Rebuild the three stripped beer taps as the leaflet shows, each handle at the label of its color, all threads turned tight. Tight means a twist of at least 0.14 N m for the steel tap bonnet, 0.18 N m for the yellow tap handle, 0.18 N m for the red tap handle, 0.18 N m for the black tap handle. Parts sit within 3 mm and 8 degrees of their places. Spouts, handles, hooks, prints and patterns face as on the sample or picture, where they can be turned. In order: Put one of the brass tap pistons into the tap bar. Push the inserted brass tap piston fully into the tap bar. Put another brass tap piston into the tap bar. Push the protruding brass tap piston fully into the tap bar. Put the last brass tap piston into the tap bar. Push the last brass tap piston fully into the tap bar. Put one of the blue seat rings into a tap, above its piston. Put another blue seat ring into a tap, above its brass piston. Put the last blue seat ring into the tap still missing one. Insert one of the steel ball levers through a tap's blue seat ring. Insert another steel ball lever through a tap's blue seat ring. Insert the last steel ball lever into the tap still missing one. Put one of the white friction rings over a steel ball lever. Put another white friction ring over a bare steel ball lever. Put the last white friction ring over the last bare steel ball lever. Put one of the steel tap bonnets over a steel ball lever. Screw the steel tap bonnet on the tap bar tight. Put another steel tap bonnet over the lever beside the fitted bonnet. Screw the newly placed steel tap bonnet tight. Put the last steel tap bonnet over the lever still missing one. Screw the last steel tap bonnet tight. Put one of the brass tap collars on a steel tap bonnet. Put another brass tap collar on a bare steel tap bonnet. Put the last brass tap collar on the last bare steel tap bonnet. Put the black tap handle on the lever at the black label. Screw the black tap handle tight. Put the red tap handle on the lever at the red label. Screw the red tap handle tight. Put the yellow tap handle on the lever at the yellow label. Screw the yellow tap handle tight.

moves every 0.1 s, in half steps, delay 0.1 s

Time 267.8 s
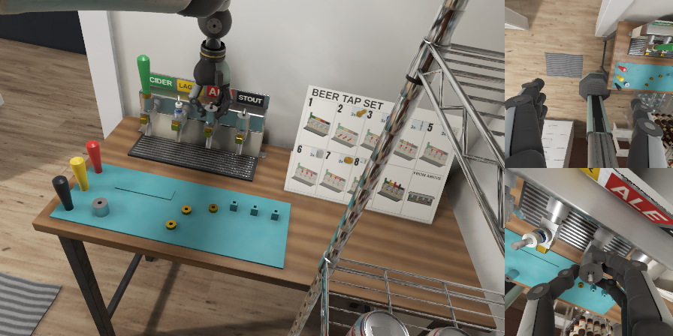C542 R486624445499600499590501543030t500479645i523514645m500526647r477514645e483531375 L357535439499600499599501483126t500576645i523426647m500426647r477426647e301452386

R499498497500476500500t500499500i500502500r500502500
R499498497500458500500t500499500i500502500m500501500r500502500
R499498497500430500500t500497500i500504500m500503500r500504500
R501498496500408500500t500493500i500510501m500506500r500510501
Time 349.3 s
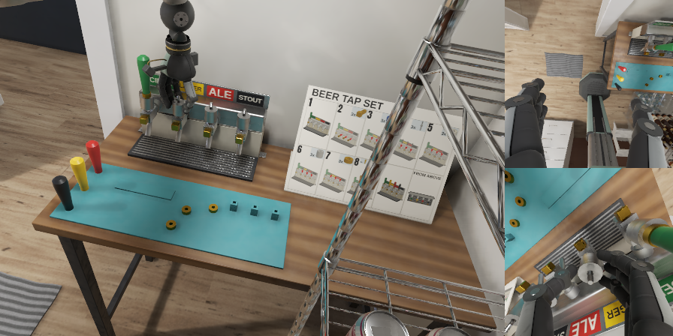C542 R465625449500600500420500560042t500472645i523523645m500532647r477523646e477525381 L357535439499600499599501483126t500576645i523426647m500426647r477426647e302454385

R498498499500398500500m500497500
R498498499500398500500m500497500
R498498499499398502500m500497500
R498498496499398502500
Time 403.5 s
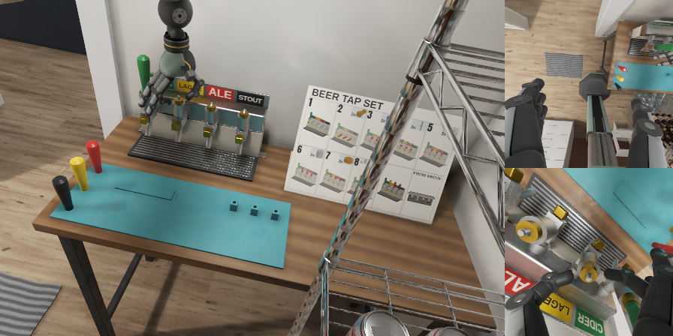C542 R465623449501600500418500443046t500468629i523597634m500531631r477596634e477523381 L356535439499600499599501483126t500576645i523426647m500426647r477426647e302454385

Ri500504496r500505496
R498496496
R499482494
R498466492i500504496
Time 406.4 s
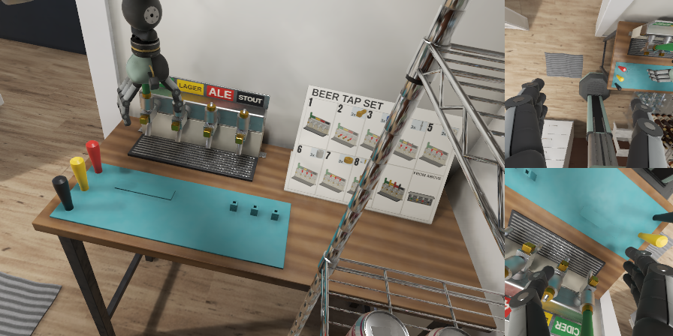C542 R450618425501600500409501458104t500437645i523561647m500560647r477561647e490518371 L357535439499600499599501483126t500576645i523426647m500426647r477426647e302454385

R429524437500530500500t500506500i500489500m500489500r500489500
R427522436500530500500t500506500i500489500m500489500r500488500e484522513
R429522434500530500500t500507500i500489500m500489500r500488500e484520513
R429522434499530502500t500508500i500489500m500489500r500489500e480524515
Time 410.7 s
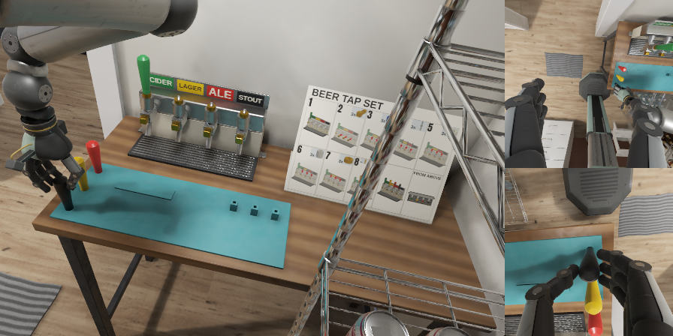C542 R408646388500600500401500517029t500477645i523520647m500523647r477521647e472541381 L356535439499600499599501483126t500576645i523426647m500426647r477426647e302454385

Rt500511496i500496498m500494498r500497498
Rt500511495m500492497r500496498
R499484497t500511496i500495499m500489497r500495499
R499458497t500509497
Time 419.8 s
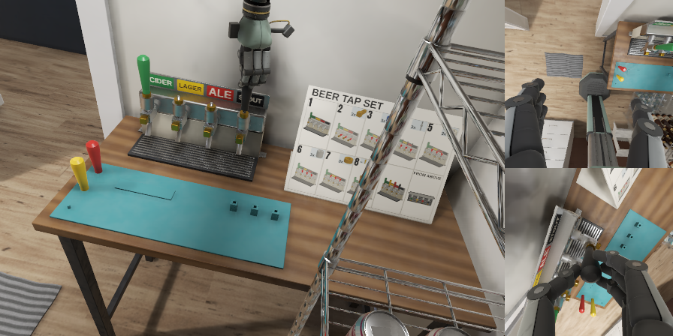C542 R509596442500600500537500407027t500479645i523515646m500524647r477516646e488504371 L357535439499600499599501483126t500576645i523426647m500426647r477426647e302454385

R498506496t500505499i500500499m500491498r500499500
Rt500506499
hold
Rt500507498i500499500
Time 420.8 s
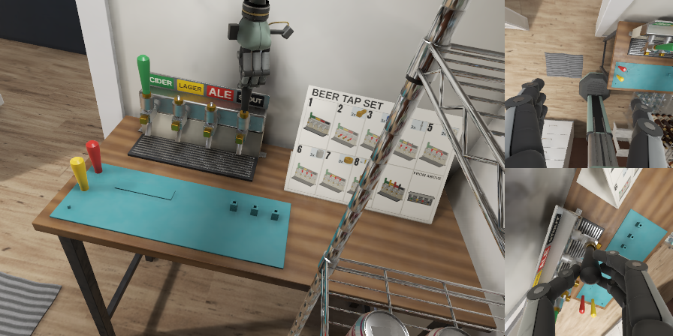C542 R508597442500600501537501407026t500479645i523515646m500523647r477516646e488505372 L357535439499600499599501483126t500576645i523426647m500426647r477426647e302454385

R498490496t500504499m500492498
hold
R495494497t500505499m500491498
hold
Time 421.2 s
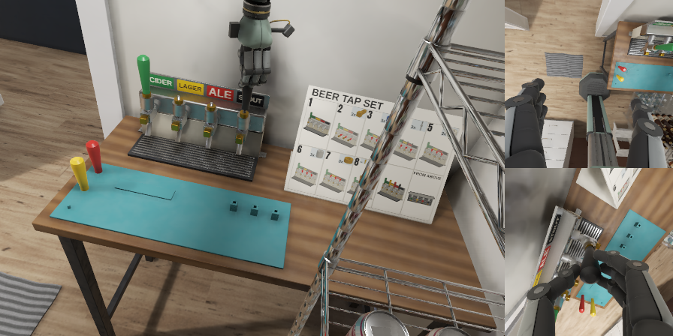C542 R509596442500600500537500407027t500479645i523516646m500524647r477517646e489504371 L357535439499600499599501483126t500576645i523426647m500426647r477426647e302454385

hold
Rm500493498
Rt500504498
hold
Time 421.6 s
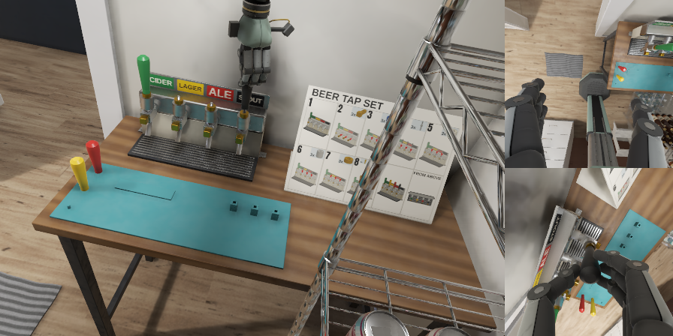C542 R508596442500600500537500407027t500479645i523516646m500523647r477517646e488504371 L357535439499600499599501483126t500576645i523426647m500426647r477426647e302454385

Rt500503499i500501500
R495500497t500505499m500492498
R492502497t500507498i500499500m500491498r500499500
R492504497t500508498
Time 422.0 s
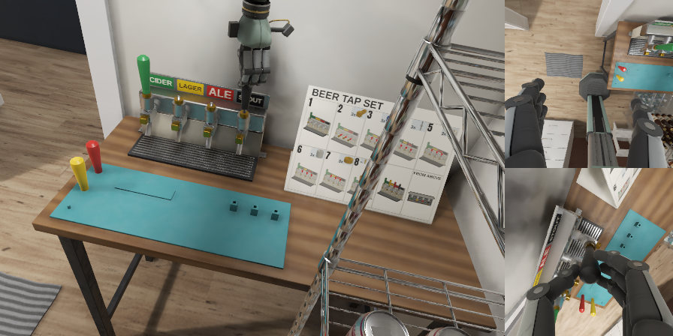C542 R508596442500600500537500407027t500479645i523517646m500523647r477517646e488504371 L357535439499600499599501483126t500576645i523426647m500426647r477426647e302454385

R495506497t500507498
R497508498t500506498m500492498
R498508496t500504499
R498508496t500503499i500501500m500493498r500501500
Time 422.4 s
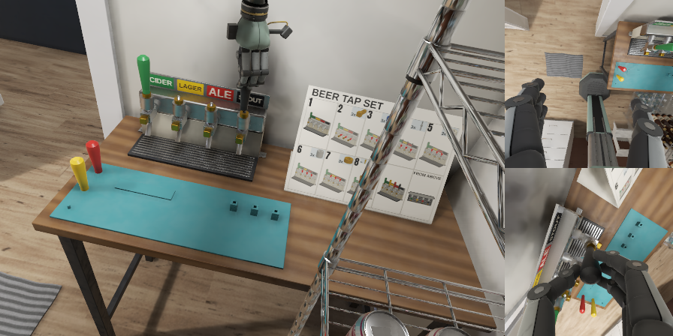C542 R508597442500600501537501407026t500480645i523515645m500524647r477516646e488505372 L356535439499600499599501483126t500576645i523426647m500426647r477426647e302454385

Rt500502499
Rt500502500
Rt500504499m500492498
Rt500507498i500499500m500492498r500499500
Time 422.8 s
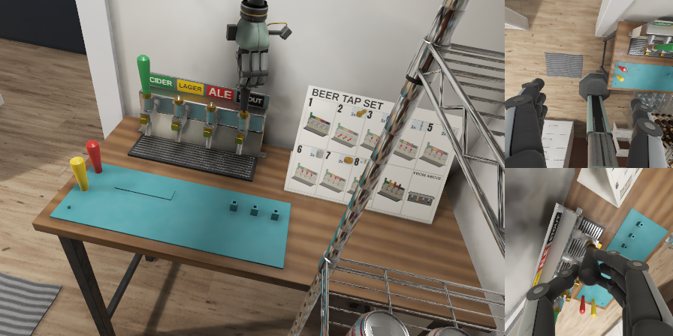C542 R507598443500600500537500407027t500478645i523516646m500523646r477517646e488505372 L357535439499600499599501483126t500576645i523426647m500426647r477426647e302454385

Rt500508498
Rr500498500
R499502494r500499500
R499500494
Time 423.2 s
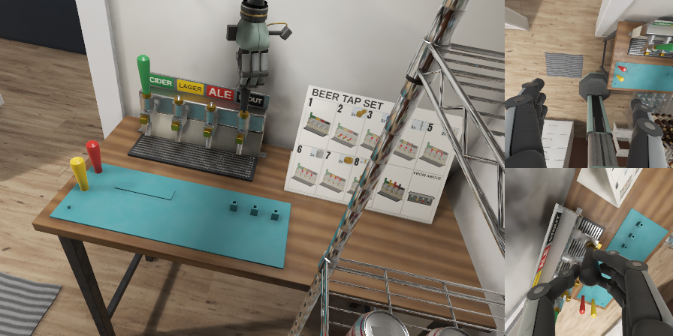C542 R508598442500600500537500407026t500480645i523515645m500523646r477516646e488505372 L357535439499600499599501483126t500576645i523426647m500426647r477426647e302454385

R499494494t500504499m500493499r500501500
R498488496i500501500
Rt500503499r500502500
Rt500502499m500493498
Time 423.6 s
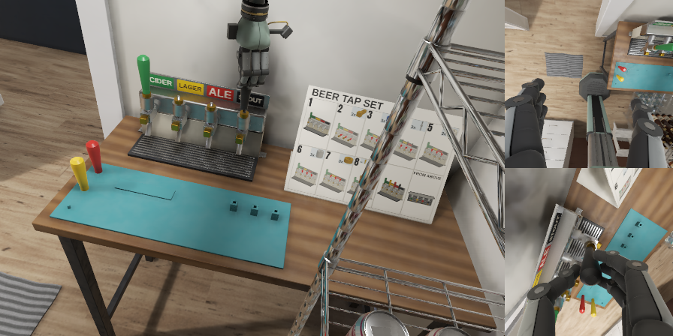C542 R508597442500600500537500407026t500479645i523516646m500524647r477517646e488504372 L357535439499600499599501483126t500576645i523426647m500426647r477426647e302454385

Ri500501501m500494499
R498496496m500493498
Rt500505499m500492498r500499500
Rt500506498i500499499
hold
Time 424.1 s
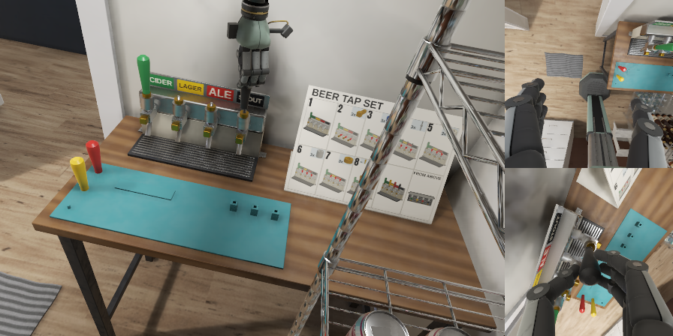C542 R508597442500600500537500407027t500478645i523517646m500523647r477518646e488504372 L357535439499600499599501483126t500576645i523426647m500426647r477426647e302454385

Rm500493498
Rt500505499
R497498493m500492498
R498502492
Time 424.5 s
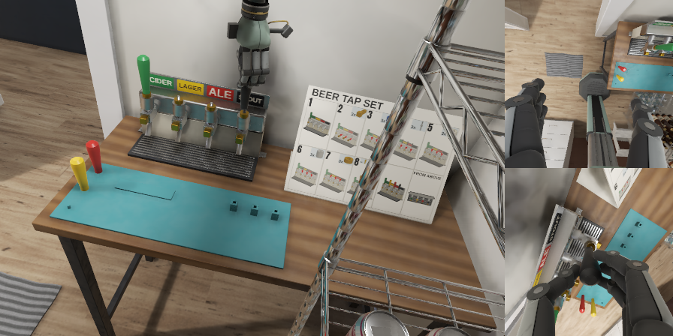C542 R508597442500600500537500407026t500479645i523516645m500523647r477517646e489504371 L357535439499600499599501483126t500576645i523426647m500426647r477426647e302454385

R499504494
R498504496m500493498
R497506498t500504499i500501501
R498508496m500494498r500501500
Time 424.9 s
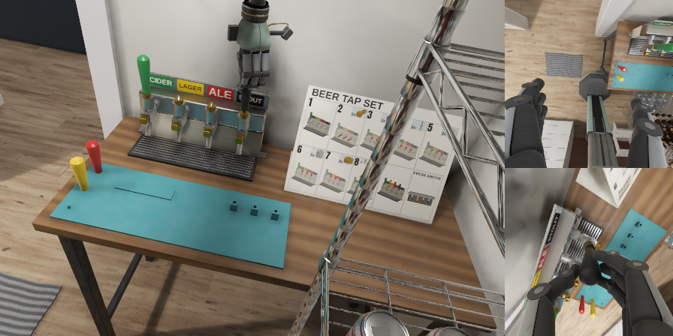C542 R508598442500600500537500407026t500479645i523516645m500523647r477517646e489505371 L357535439499600499599501483126t500576645i523426647m500426647r477426647e302454385

R498504496t500503499
Rm500494499
hold
Rm500493499
hold
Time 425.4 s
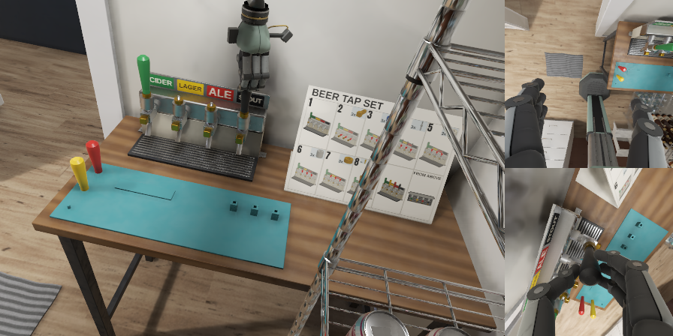C542 R508599442500600500537500407026t500479645i523517646m500523647r477517646e489505371 L357535439499600499599501483126t500576645i523426647m500426647r477426647e302454385

Rm500494498
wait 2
R497498498500516500500t500504499m500493499
R498498499500534500500t500505499
R500500500500552500500m500493498
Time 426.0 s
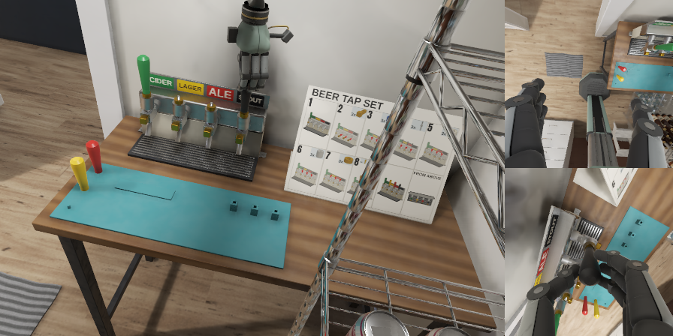C542 R508599442500600500525500403026t500479645i523517646m500523647r477517646e489506372 L357535439499600499599501483126t500576645i523426647m500426647r477426647e302454385

R500500500501568498500
R498500499501586498500t500504499m500494498
R501498498500598500500t500503499
R502500497500604500500m500494499
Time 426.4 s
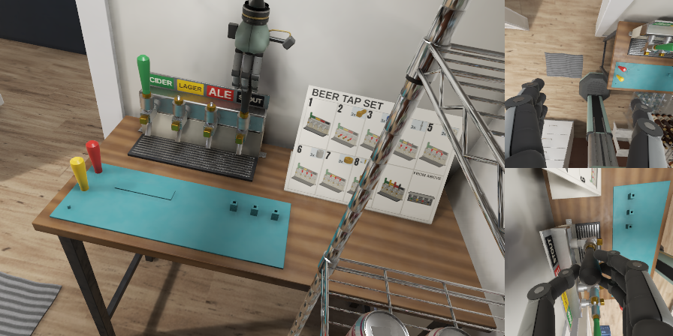C542 R509599442500600500464500407026t500479645i523517646m500523647r477517646e488510373 L357535439499600499599501483126t500576645i523426647m500426647r477426647e302454385

R501500496501608498500t500502499e494512505
R501498496501608498500
R501498496501606498500m500493499e493504507
R500498493500606500500t500504499m500492498
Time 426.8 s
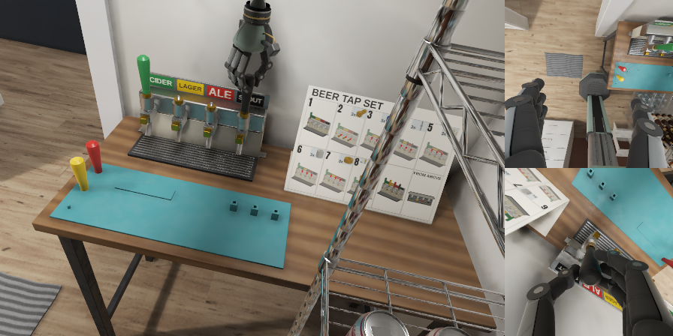C542 R510599442500600500408500462027t500479645i523517646m500523647r477517646e489512372 L357535439499600499599501483126t500576645i523426647m500426647r477426647e302454385

R500498493500608500500e493502507
R500500493501608498500t500505499r500499500e492500504
R497498493499606497500e495502507
R496498492501606498500m500493498e492500504
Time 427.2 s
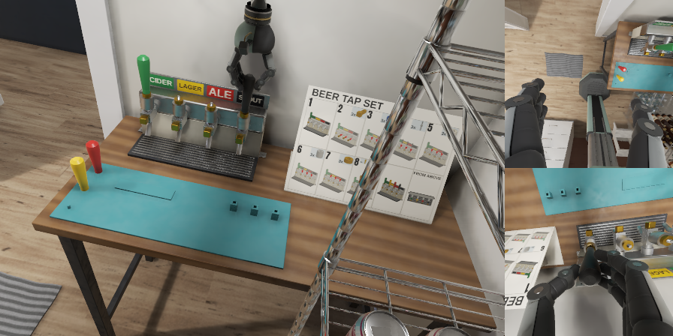C542 R510599442500600500409500541026t500479645i523517646m500523647r477517646e489511372 L357535439499600499599501483126t500576645i523426647m500426647r477426647e302454385

R497498493501606498500t500504499m500494498e494504505
R496498495500606500500t500503499r500501500e492502509
R495500494500610500500m500494499
R493498495501608498500t500502499e494504505
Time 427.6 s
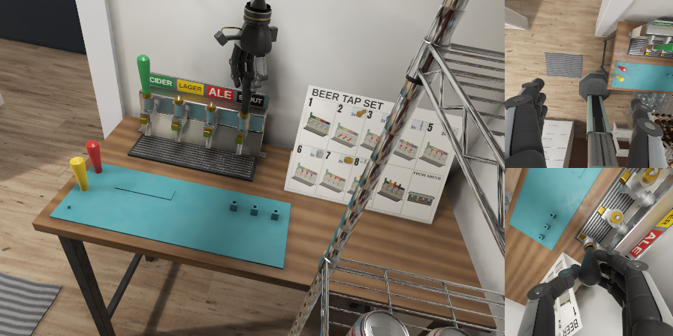C542 R510599441500600499466501594026t500479645i523517646m500523647r477517646e489511372 L357535439499600499599501483126t500576645i523426647m500426647r477426647e302454385

R495498494501608498500e495498504
R493498495501606498500t500503499m500493498e490502508
R493498495500610500500t500504499e492504509
R494498498500608500500t500505499r500499500e493506510
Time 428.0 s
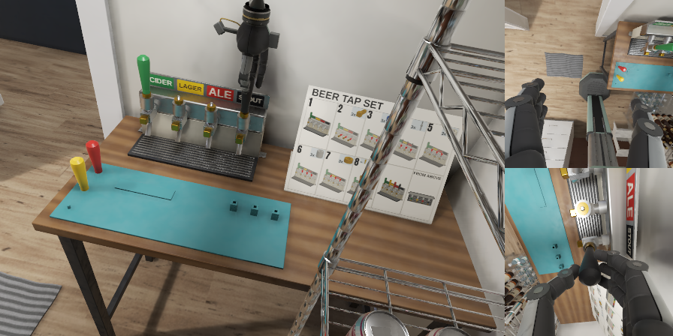C542 R509599441500600499545501590026t500479645i523517646m500523647r477518646e490511371 L357535439499600499599501483126t500576645i523426647m500426647r477426647e302454385

R494498498501608498500
R494498498501608498500e489514509
R494498498500600500500
R496498499500562500500
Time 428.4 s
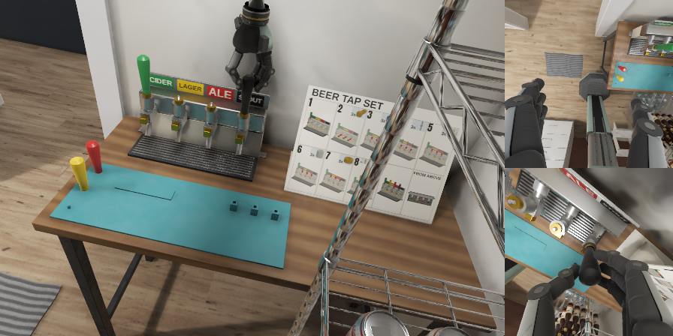C542 R509599441499600500595501531026t500479645i523517646m500523647r477517646e489513372 L357535439499600499599501483126t500576645i523426647m500426647r477426647e302454385

R497498498500522500500t500503499m500494499r500501500
hold
Rm500495499
Rt500502499m500496499
Rt500501500m500499500
R496498495501498498500t500499500m500501500
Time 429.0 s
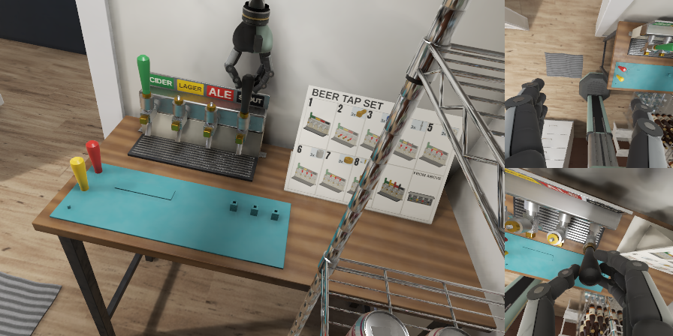C542 R509599441499600499598501522027t500479645i523517646m500523647r477518646e489513372 L357535439499600499599501483126t500576645i523426647m500426647r477426647e302454385

R498498496501494498500i500501500
R498498496500490500500t500499500i500502500m500501500r500501500
R497498498500476500500t500499500m500501500r500502500
R498498496500458500500t500497500i500504500m500503500r500504500
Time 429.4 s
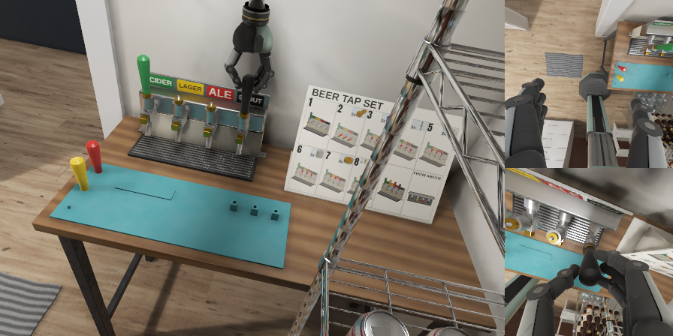C542 R509599441500600500597500526029t500478645i523517646m500524647r477518646e489513372 L357535439499600499599501483126t500576645i523426647m500426647r477426647e302454385

R499498494500430500500t500493500i500509500m500506500r500508500
R499498494500406500500t500494500m500504500r500507501e491486506
R499498494499398502500m500501500
R498496496499396502500m500499499r500503500
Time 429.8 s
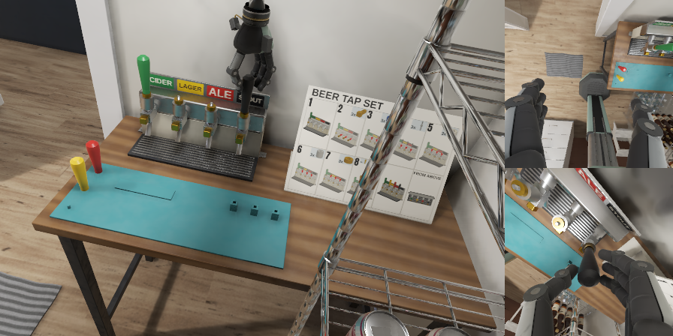C542 R509600441500600500572500569038t500473645i523524646m500529647r477524646e490511372 L357535439499600499599501483126t500576645i523426647m500426647r477426647e302454385

R498496496500394500500r500502500
R498496496500396500500i500501500e492484504
R498498496500396500500
R499498497499396502500e493500507
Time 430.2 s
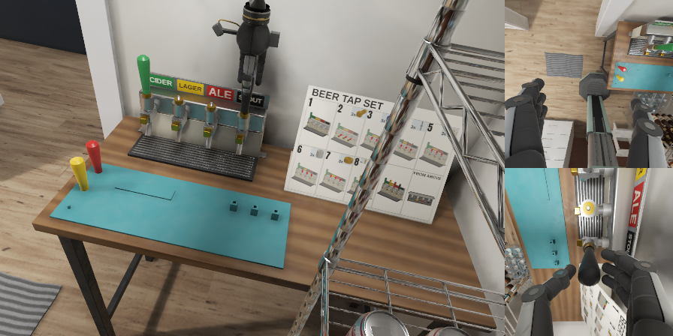C542 R509600441500600499502501600039t500471645i523527646m500528646r477527646e489507372 L357535439499600499599501483126t500576645i523426647m500426647r477426647e302454385

R499498497499396502500
R498498499500396500500e493504507
R496496499500394500500e492510509
R497498498500396500500
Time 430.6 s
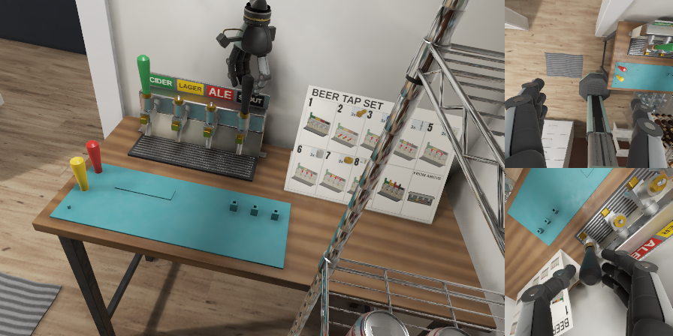C542 R510600442500600500430500571039t500471645i523527646m500528646r477527646e488506372 L357535439499600499599501483126t500576645i523426647m500426647r477426647e302454385

R497498498500396500500e493504507
R497496498500396500500e492510509
R497498498499394502500
R497498498499394502500e490508510
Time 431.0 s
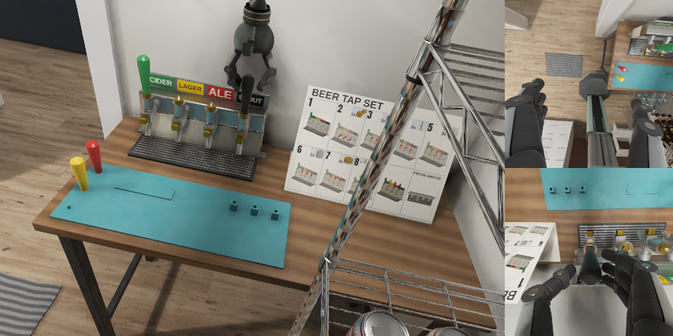C542 R509600442500600500400500491039t500471645i523527646m500528646r477527646e488506372 L357535439499600499599501483126t500576645i523426647m500426647r477426647e302454385

R497496498500394500500
R498498496500394500500e493506507
R495498497500396500500
R495498497500394500500e493506507
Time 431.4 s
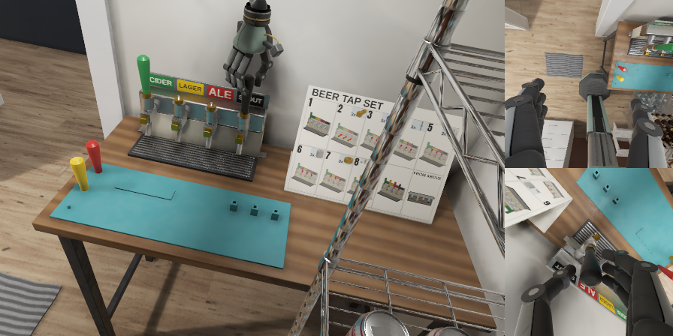C542 R509600442500600500429500429039t500471645i523527646m500528646r477527646e488506372 L357535439499600499599501483126t500576645i523426647m500426647r477426647e302454385

R494496498500394500500e492508509
R495498497499394502500e490510510
R495496497499394502500e492506509
R496498495500394500500
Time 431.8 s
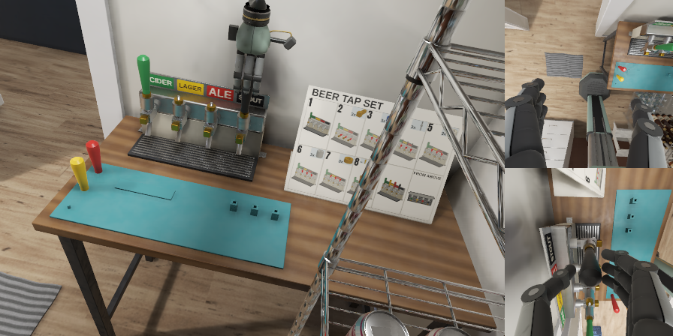C542 R509600442500600500501500400039t500471645i523527646m500528646r477527646e488506372 L357535439499600499599501483126t500576645i523426647m500426647r477426647e302454385

R496498495500396500500e493506507
R496496495500396500500e492510509
R496498495499396502500
R498496496499400502500
